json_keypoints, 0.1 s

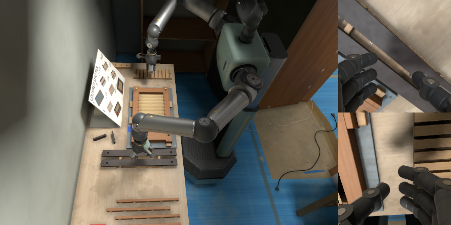R 508 -224 129, 0 0 -100, 0 -100 0, 11, tips 0 -15 145, 23 14 147, 0 13 146, -23 13 147. L 573 390 107, -2 -2 -100, 80 60 -3, 45, tips 0 32 145, 23 -30 146, 0 -31 146, -23 -30 146. Base. Camera 565 969 1289, -11 -58 -81, -99 7 9
{"right": {"points": [507.9, -224.3, 249.0, 507.9, -208.8, 129.0, 507.8, -239.4, 129.0], "thumb": [0.0, -15.4, 144.8], "index": [23.0, 13.6, 146.6], "middle": [0.0, 12.9, 146.5], "ring": [-23.0, 13.3, 146.6]}, "left": {"points": [575.9, 392.2, 227.4, 599.3, 409.0, 106.5, 547.5, 370.4, 108.4], "thumb": [0.0, 31.8, 144.8], "index": [23.0, -30.2, 146.4], "middle": [0.0, -30.6, 146.2], "ring": [-23.0, -30.3, 146.4]}, "base": [0.0, 0.0, 0.000]}

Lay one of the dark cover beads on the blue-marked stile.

{"right": {"points": [507.8, -224.7, 248.0, 507.9, -209.2, 128.0, 507.7, -240.0, 128.0], "thumb": [0.0, -15.5, 144.8], "index": [23.0, 13.9, 146.8], "middle": [0.0, 13.0, 146.5], "ring": [-23.0, 13.1, 146.9]}, "left": {"points": [590.1, 378.8, 220.6, 608.8, 400.7, 99.6, 567.4, 350.8, 101.6], "thumb": [0.0, 32.3, 144.9], "index": [23.0, -30.7, 146.8], "middle": [0.0, -30.8, 146.5], "ring": [-23.0, -30.8, 146.7]}}
